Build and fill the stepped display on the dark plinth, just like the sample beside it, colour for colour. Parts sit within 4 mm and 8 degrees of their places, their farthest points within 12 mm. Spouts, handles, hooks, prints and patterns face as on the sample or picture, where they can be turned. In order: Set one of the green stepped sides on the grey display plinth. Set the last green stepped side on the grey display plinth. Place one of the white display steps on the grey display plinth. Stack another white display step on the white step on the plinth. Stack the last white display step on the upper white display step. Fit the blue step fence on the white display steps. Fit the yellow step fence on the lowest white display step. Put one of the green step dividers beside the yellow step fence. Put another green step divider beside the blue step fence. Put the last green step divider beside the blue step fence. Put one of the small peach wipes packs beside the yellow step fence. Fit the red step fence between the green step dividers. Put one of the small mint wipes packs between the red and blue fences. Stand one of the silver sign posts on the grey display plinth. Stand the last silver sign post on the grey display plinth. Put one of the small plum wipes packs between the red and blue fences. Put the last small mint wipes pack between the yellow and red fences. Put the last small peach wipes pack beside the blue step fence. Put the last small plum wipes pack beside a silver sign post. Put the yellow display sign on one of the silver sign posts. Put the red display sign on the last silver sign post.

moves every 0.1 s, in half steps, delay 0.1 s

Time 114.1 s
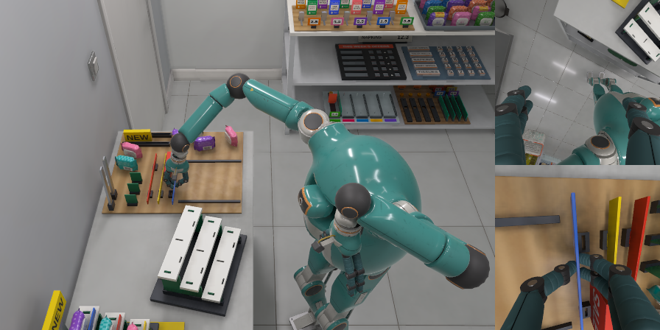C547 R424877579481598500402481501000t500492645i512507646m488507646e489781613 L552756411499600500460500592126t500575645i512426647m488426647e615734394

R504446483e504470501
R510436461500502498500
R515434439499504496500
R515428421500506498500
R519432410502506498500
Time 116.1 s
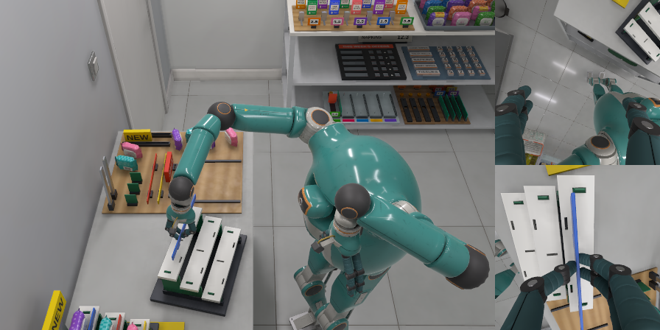C547 R443835485489599503403488522000t500492645i512507646m488507646e476766553 L552756410499600500460500592126t500575645i512426647m488426647e615734394

R501518487
R500510498
hold
R500500500
hold
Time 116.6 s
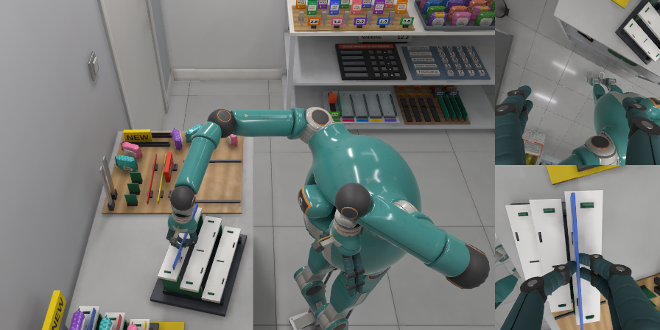C547 R444838481489599502403488523000t500492645i512507646m488507646e476768548 L552756411499600500460500592126t500575645i512426647m488426647e615734394

hold
R500504500502500500500
R500510500
R502516498502500500500
R500518498
R500518500
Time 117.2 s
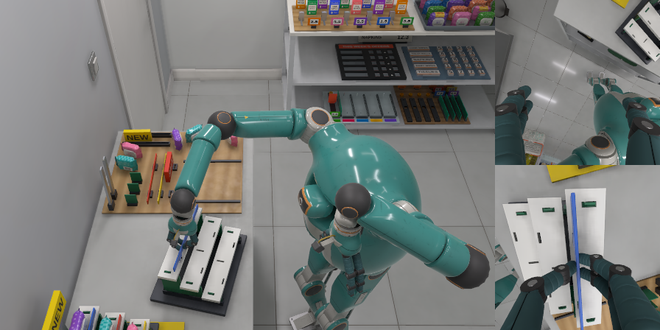C547 R444840480489599504403489522000t500492645i512507646m488507646e476770547 L552756411499600500460500592126t500575645i512426647m488426647e615734394

R500520500
R500518500
R500512500
R500504500
R500502500
